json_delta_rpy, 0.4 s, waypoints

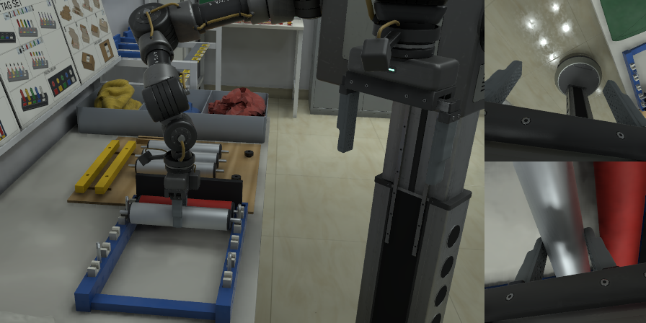R 425 -306 72, 0 0 -100, -74 -67 0, 49. L 565 287 452, 0 0 -100, 0 -100 0, 110. Base. Camera 1097 598 691, -64 -66 -39, -73 68 3

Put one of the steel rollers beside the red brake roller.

{"right": {"position": {"x": -1.0, "y": -0.4, "z": -14.1}, "grip": 0.36}, "left": {"position": {"x": -0.7, "y": 0.0, "z": 0.2}}, "base": {"forward": -0.1, "left": -0.2, "turn_left": 0.0}}
